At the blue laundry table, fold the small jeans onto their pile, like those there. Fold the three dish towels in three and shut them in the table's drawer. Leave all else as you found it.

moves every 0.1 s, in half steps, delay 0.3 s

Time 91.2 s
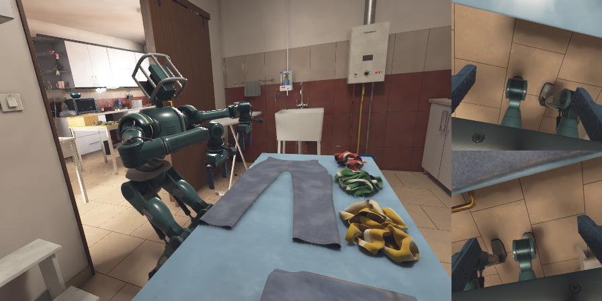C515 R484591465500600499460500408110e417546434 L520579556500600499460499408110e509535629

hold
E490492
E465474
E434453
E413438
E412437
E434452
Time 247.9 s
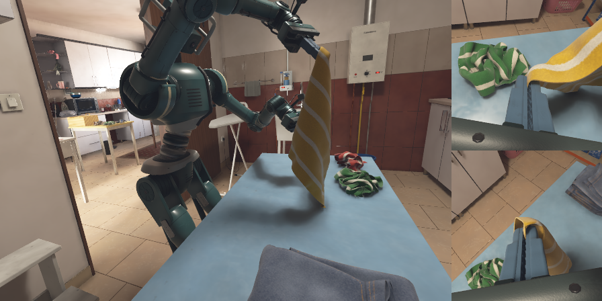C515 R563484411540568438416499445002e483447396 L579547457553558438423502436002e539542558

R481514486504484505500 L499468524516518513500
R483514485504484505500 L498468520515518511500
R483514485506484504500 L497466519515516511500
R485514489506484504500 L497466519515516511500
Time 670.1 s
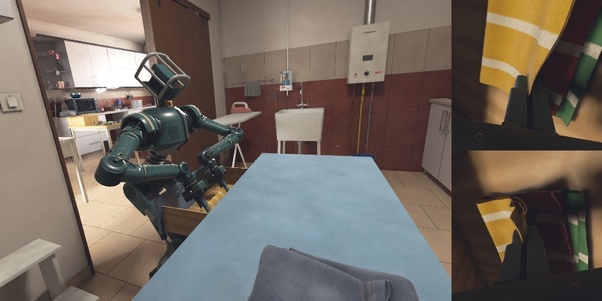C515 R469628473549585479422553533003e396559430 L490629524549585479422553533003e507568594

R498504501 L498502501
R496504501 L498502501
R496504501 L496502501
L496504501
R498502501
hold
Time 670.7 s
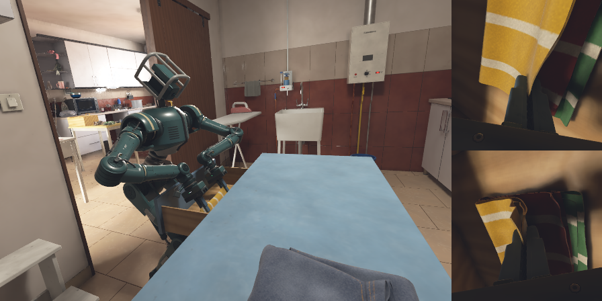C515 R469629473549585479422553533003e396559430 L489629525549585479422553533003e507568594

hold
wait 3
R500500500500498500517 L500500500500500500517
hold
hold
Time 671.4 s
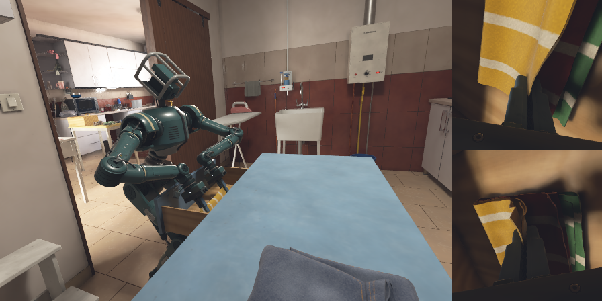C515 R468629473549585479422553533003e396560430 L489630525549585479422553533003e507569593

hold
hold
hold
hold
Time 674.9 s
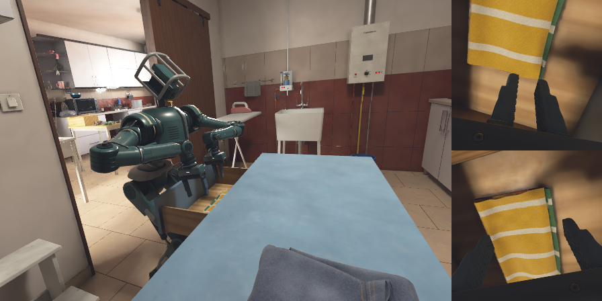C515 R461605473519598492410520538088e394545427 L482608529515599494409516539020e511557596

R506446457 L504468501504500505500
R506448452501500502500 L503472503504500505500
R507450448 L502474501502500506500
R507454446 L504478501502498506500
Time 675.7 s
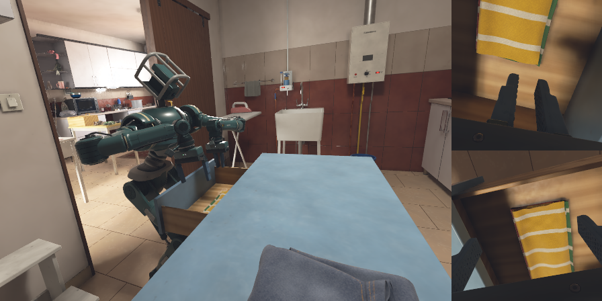C515 R463582454517598493410518539110e385539427 L484595529507600497408507539020e513552597

R500492485
hold
hold
hold
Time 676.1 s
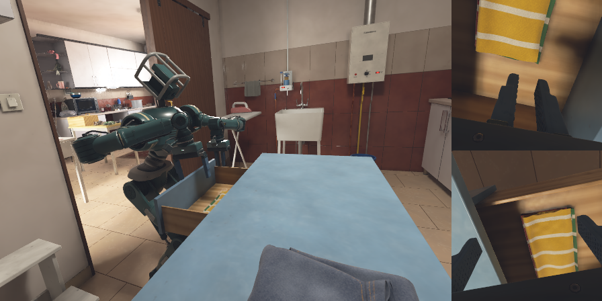C515 R464577446516599494409517539110e385538428 L484594530505600498408505540020e513552597

hold
hold
R502502501
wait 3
L492496502503500503480e501488496
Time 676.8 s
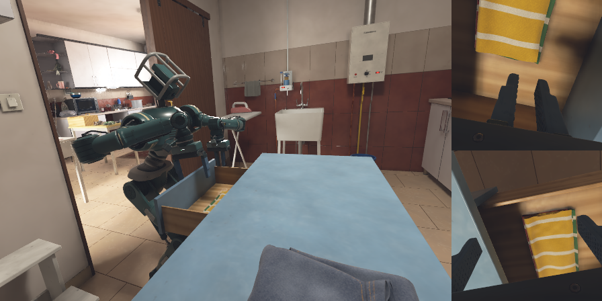C515 R464577446516599494409517539110e385538428 L484594530505600498408505539020e513552597

L483494505504500505500e503476497
L473492506505500509500e502474493
L463492509506500513500e499488490
L453492510507498515500e499498490
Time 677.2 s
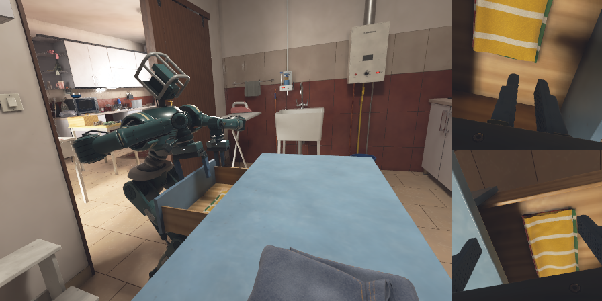C515 R464577446516599494409517539110e385538428 L483594530503600499408503540010e513549597

Re496494501 L445494510508498519500
L444494509508500519500
L447494510508500519500
L445496510508500519500
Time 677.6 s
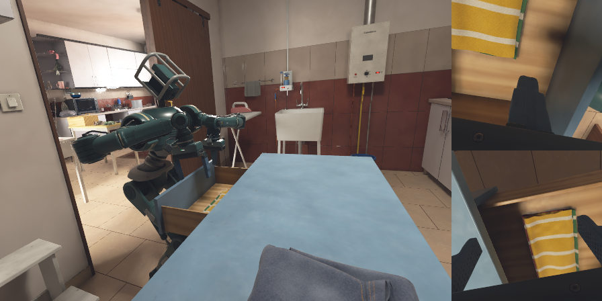C515 R464577446516599494409517539110e385538428 L473592532491600504408490539000e513548594

L445498510507500517500
L442502509506500513500
L440504510503500511500
L438508510503500511500
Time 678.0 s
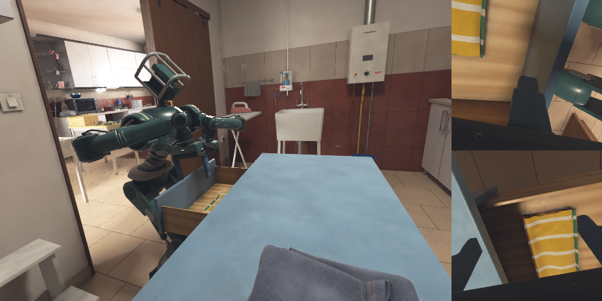C515 R464577446516599494409517539110e385537428 L461591535478597510411476538000e511551591

L440510510505500511500
L448512507505500509500
L456516505503500510500
L467522502502500508500
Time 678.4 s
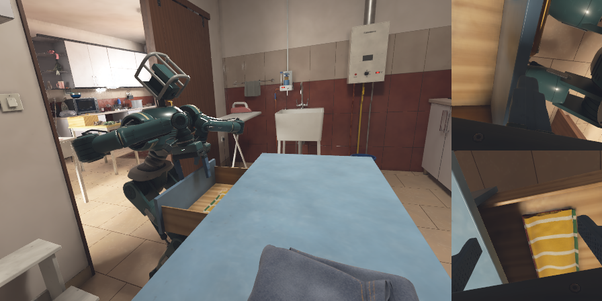C515 R464577446516599494409517539110e385537428 L448592537471595513413468537000e509555586

L481528499
L489536497
L493540498
L498534499
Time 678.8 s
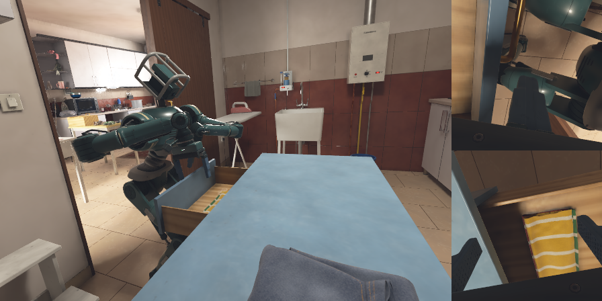C515 R464577446516599494409517539110e385537428 L440597537466593515415463536000e507560584

L499524498
L500514500
L500504500
L500500500
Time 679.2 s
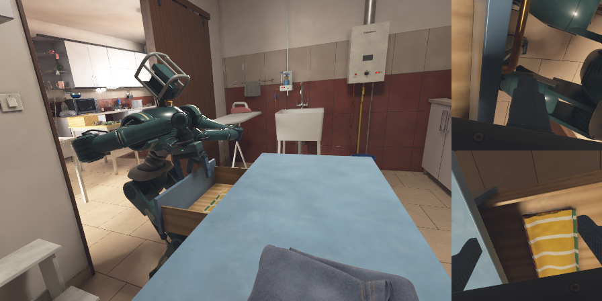C515 R464577446516599494409517539110e385537428 L439604537466593515415462536000e506563584

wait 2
L506500498
L511500495499500498500
L516500491499500496500
L522500489496500495500
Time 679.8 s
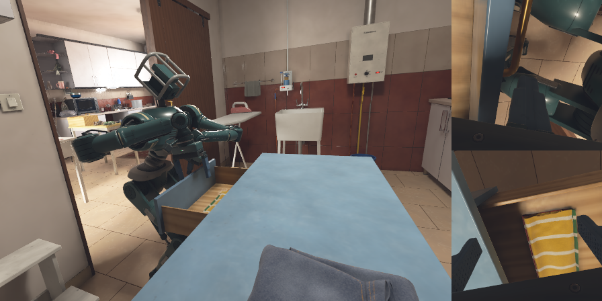C515 R464577446516599494409517539110e385537428 L439605537466593515415463536000e506564584

L526500488496500493500
L529502485495500491500
R500500500 L536502481495500491500
L538502480495498491500
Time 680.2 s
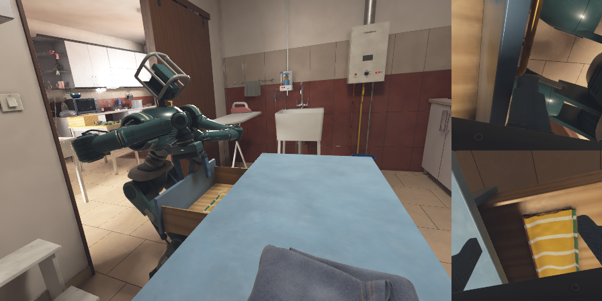C515 R464577446516599494409517539110e385537428 L443605535468594514414466537000e507562585

L535502479495498491500
L533502479495500491500
L533502478495500489500
L535502477495500489500
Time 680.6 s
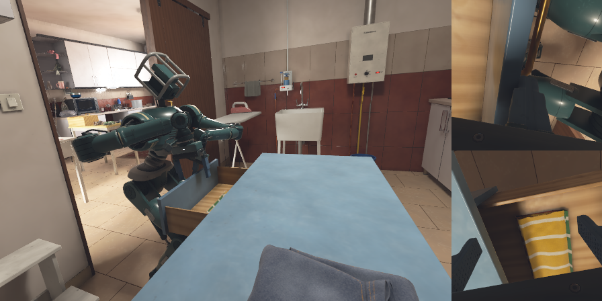C515 R464577446516599494409517539110e385537428 L449605533474596511412472537000e508560585

L535502477494500487500
L535502477491500484500
L533502478490502482500
L533500479490502482500
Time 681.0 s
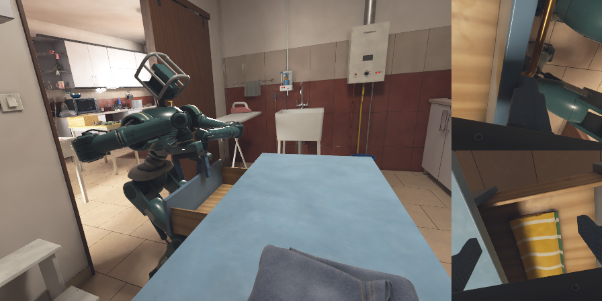C515 R464577446516599494409517539110e385537428 L455605529481598509410479538000e508558585

L535500477490500482500
L535500477491500484500
L533500478493500483500
L533500479492500481500
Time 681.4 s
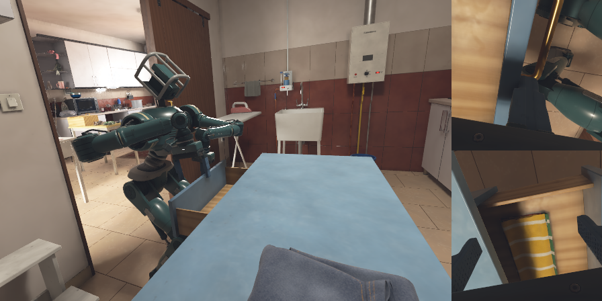C515 R464577446516599494409517539110e385537428 L462606526493600503408492539000e509555584

L533500478490502482500
L533500478490502482500
L535500477490500482500
L535498477490500480500
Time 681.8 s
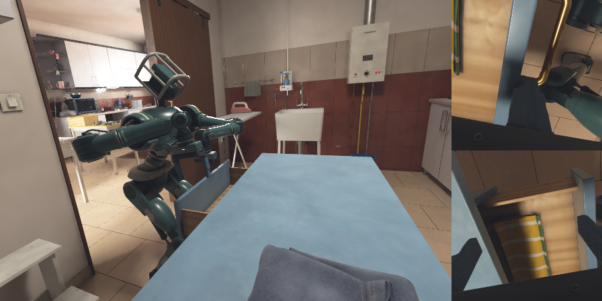C515 R464577446516599494409517539110e385537428 L468606523505600499408505539000e509552584

L533498478488502481500
L533498478488502483500
L533498478490500482500
L535498477490500482500
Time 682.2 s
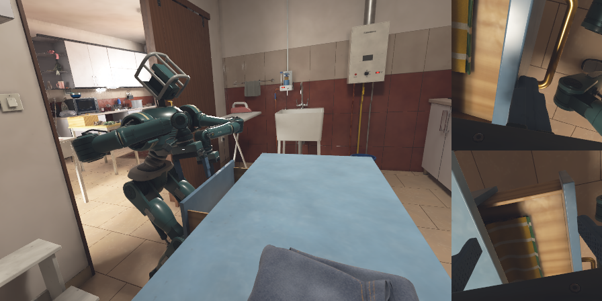C515 R464577446516599494409517539110e385537428 L474606520518598494410519538000e509550583

L533500478490502482500
L533500478490502480500
L533500478490502480500
L533500478490502482500e501484496
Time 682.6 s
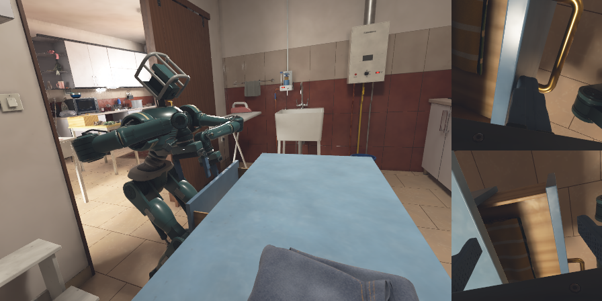C515 R464577446516599494409517539110e385537428 L481607517529595488413531537000e509549582

L533500478490502482500e497488490
L533500478490502482500
L533500478490502482500
L535500477490502482500
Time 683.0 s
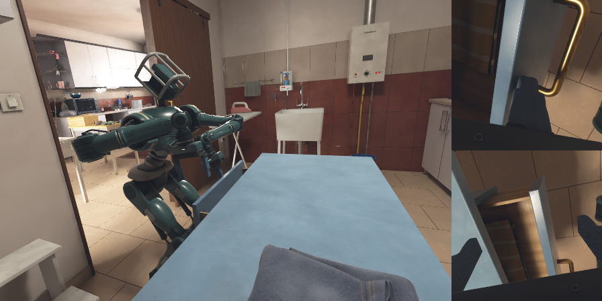C515 R464577446516599494409517539110e385537428 L487607514541590483418545535000e509546581

L535500479491502484500
L533500479491502484500
L535500479491502484500
L535500479492502486500
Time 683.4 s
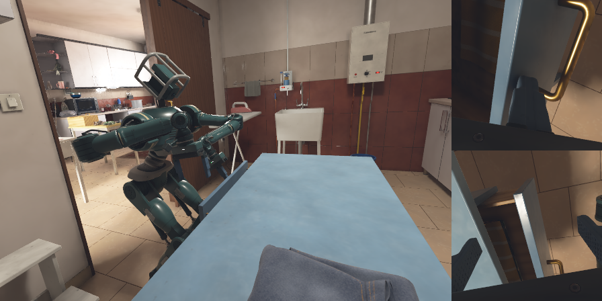C515 R464577446516599494409517539110e385537428 L493607510552583479424556532000e509546580

L535500479492502486500
L533500479493502485500
L532500480494502487500
L528500481495504489500
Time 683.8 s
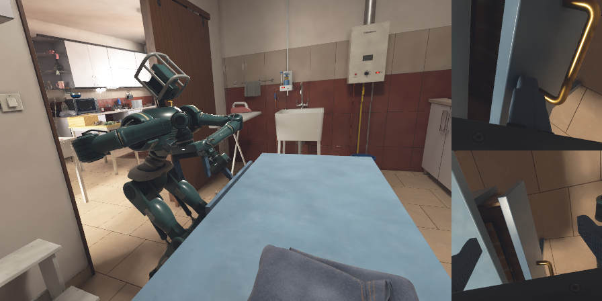C515 R464577446516599494409517539110e385537428 L500608508560576475430565529000e508546580

L523500485493502492500
L515500487494502493500
L509500489
hold
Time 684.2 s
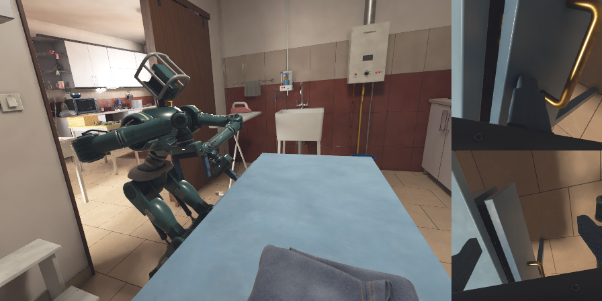C515 R464577446516599494409517539110e385537428 L506608505567569473436572527000e508547579

hold
hold
L504500493
L506500492
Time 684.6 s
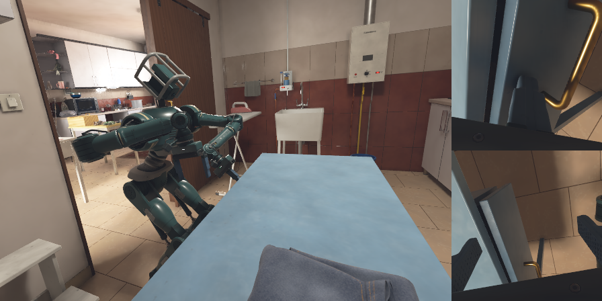C515 R464577446516599494409517539110e385537428 L507608505568568472437574526000e508547579

L510500493
L512500492
L512500492
L510500493
L510500493
L510500493
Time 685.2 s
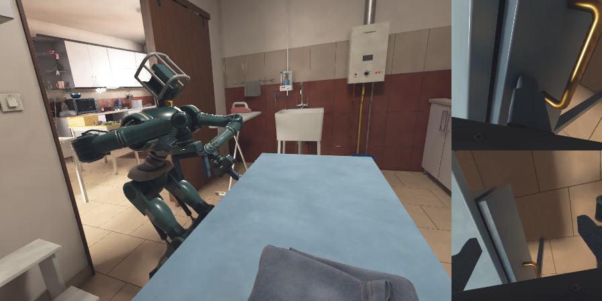C515 R464577446516599494409517539110e385537428 L508608504568568471438574526000e508547580

L512500492
L512498492
L512498492e499494496
L510498493e499494496
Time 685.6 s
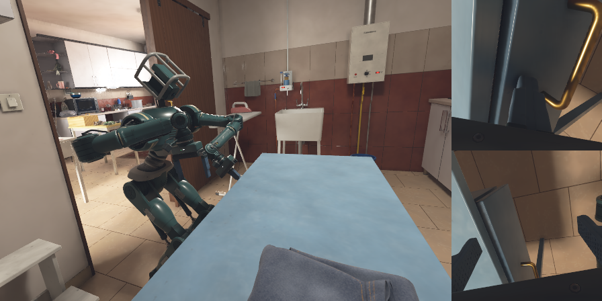C515 R464577446516599494409517539110e385537428 L510608504568568471438574526000e508547580

L510498493e499496498
L510498493
L510498493
L508498493
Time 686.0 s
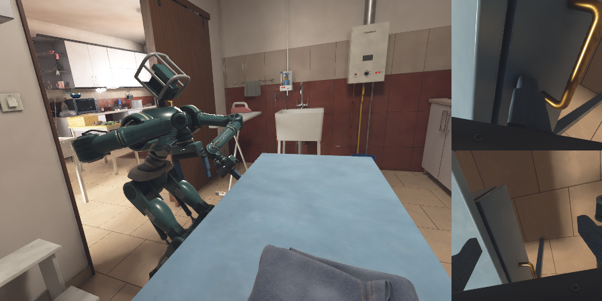C515 R464577446516599494409517539110e385537428 L511608503568568472437573526000e508546580

L508498493
L508498493
L508498493
L510498493
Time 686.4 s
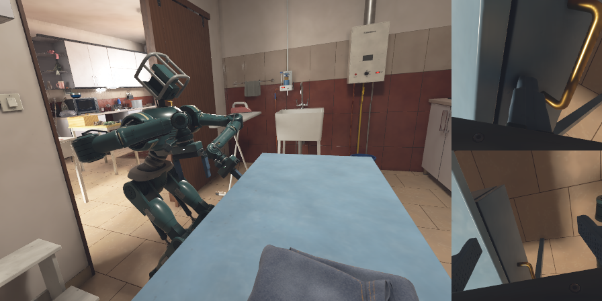C515 R464577446516599494409517539110e385537428 L512608503567568471437573526000e509546580

L510498493
L510498493
L512498492
L514498492
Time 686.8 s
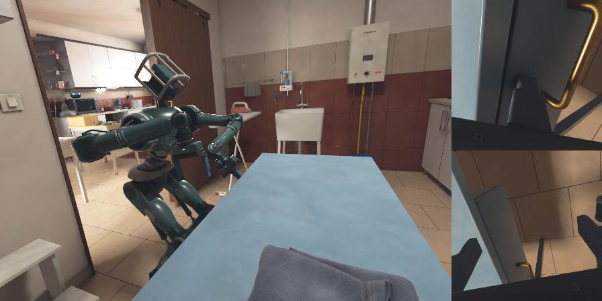C515 R464577446516599494409517539110e385537428 L513608502567568472437573526000e509546580

L516498491
L502502499500500500500
L501500498499500498500
hold
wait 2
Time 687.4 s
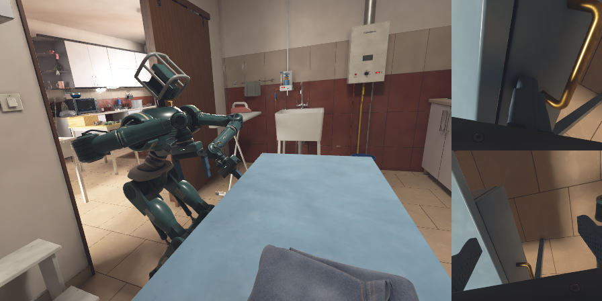C515 R464577446516599494409517539110e385537428 L513608502567569472437573526000e509546580

L501500498
hold
L492494502498502499500
L481488508
L473486514500502500500
L472486517
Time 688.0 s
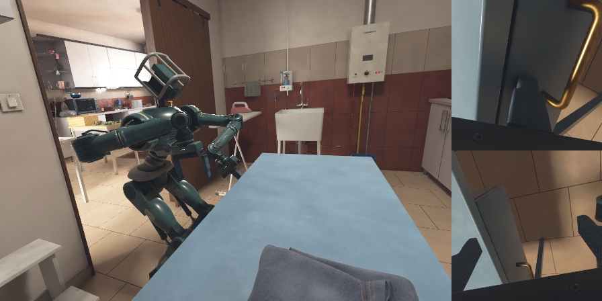C515 R464577446516599494409517539110e385537428 L512608503568568471438574526000e509546580

L474484516501502502500
L474484516
L480490510501500502500
hold
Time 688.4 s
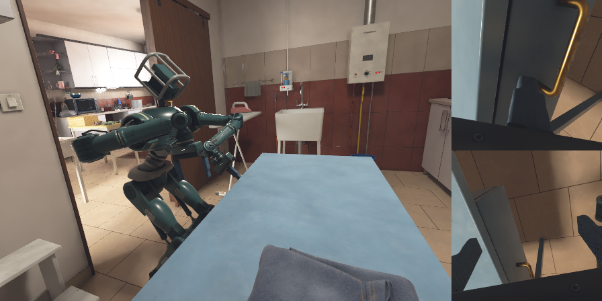C515 R464577446516599494409517539110e385537428 L506604506567568470438573527000e509544581

L500500500
hold
L500500500500500500540
L498496509501500502540
L500492521503500503540
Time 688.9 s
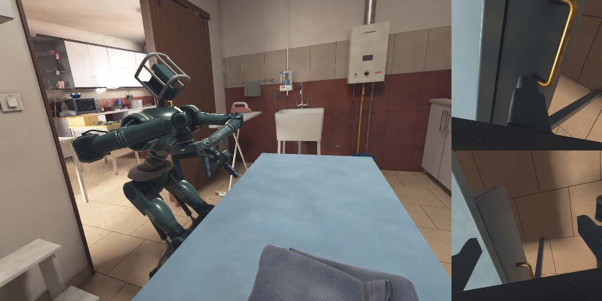C515 R464577446516599494409517539110e385537428 L504603507566569470437573527000e509544582

L500486535504500507540
L500482550505498511540e516476547
L501478565507498515540
L502476575507498517540
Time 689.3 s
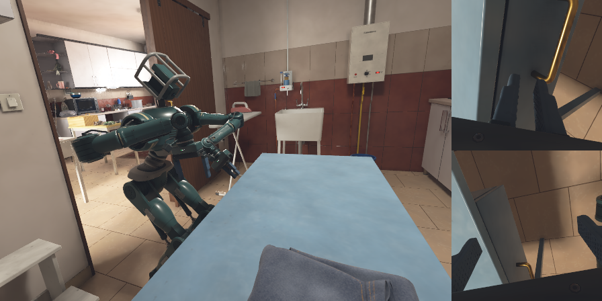C515 R464577446516599494409517539110e385537428 L504601511565570471436571528026e511542586

L505474578507498517540
L507474579507500517540
L509476579507500517540
L513476578507498517534
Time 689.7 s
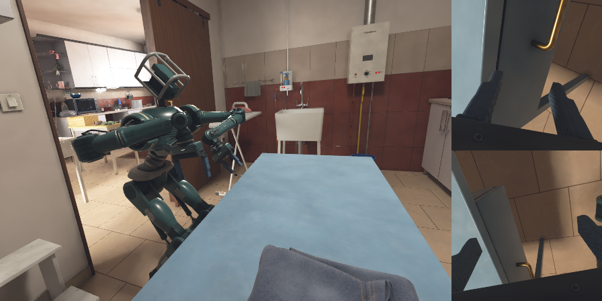C515 R464577446516599494409517539110e385537428 L504596525557578475428563531062e514537601

L515476577507498517500e488478591
L517476576507500517500e480478594
L517476578507500515500e474486594
L517478576507500515500e469494591
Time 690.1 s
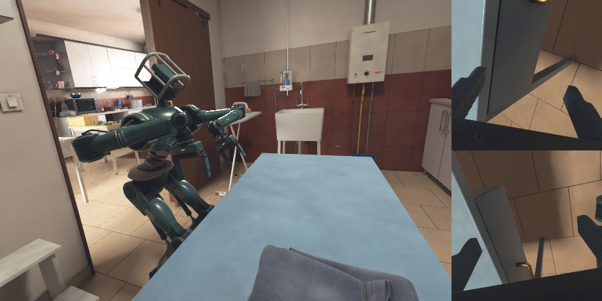C515 R464577446516599494409517539110e385537428 L507591542548586479421552534098e514533622

L519476578507498515500e463492586
L519478578507498515500e459496586
L521478577505500515500e453500581
L521480577505500515500e452504571
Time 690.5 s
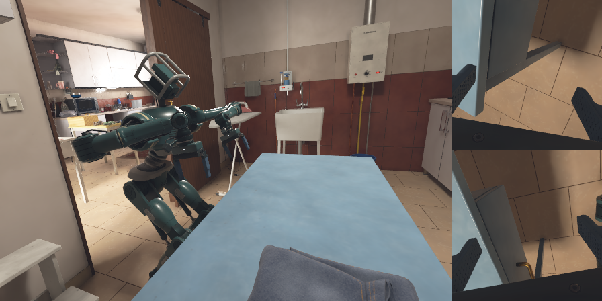C515 R464577446516599494409517539110e385537428 L511586559538591484416541536110e507531643

L522480579507500515500e452502563
L524480578507500515500
L524482572506500513500
L522486565505500511500
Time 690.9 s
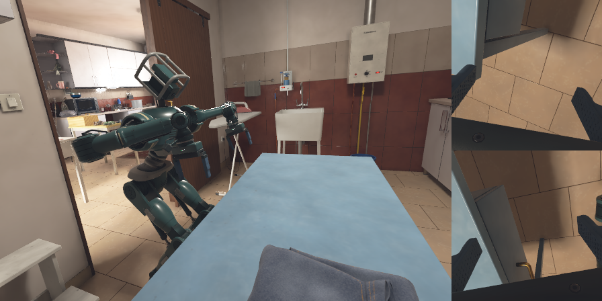C515 R464577446516599494409517539110e385537428 L516581577527595488412530538110e497531659

L518488551505500509500
L513492536504498505500
L508496520503498503500
hold
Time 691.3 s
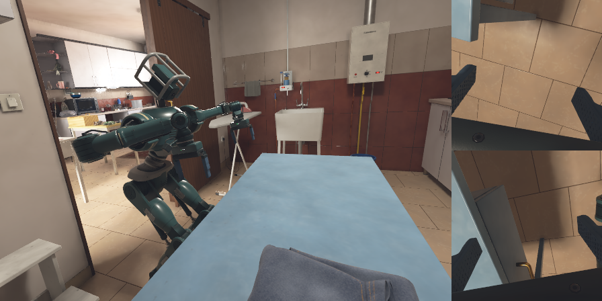C515 R464577446516599494409517539110e385537428 L521577592518598492410520539110e489533667

L501500502500500500500
hold
hold
E488495
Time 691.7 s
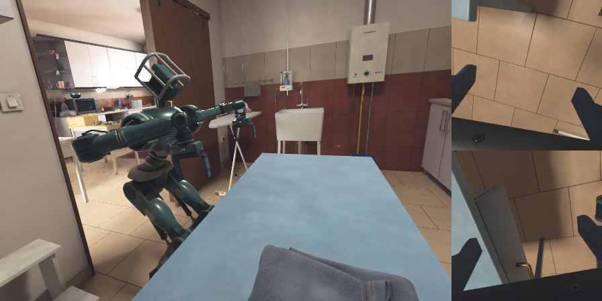C515 R464577446516599494409517539110e385537428 L522577595516599493409517539110e488533668

E462483
E430468
E405457
E399454
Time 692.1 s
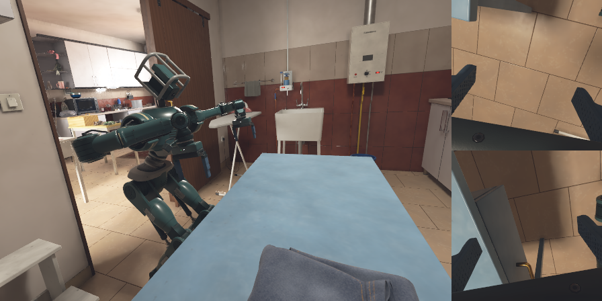C515 R464577446516599494409517539110e385537428 L522577595516598493409518539110e488533668

E413461
E444475
hold
hold
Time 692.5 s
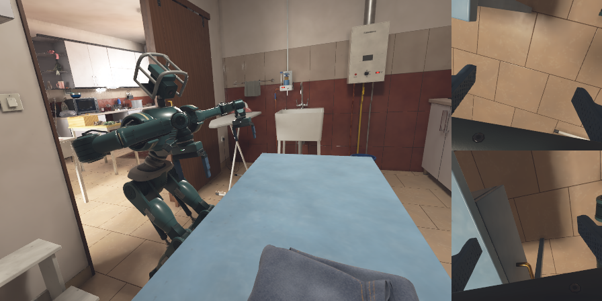C515 R464577446516599494409517539110e385537428 L522577595516598493409518539110e488533668

hold
hold
hold
hold
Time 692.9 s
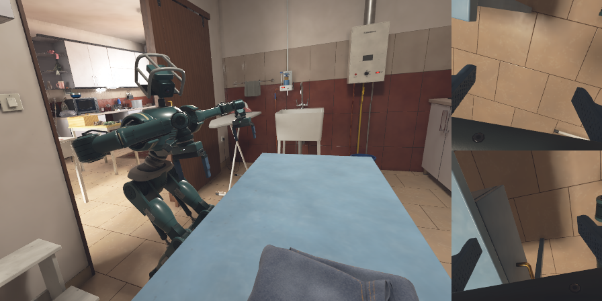C515 R464577446516599494409517539110e385537428 L522577595516598493409518539110e488533668

hold
hold
hold
hold
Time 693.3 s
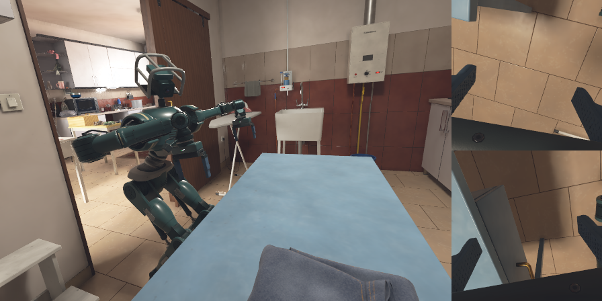C515 R464577446516599494409517539110e385537428 L522577595516598493409518539110e488533668

hold
hold
hold
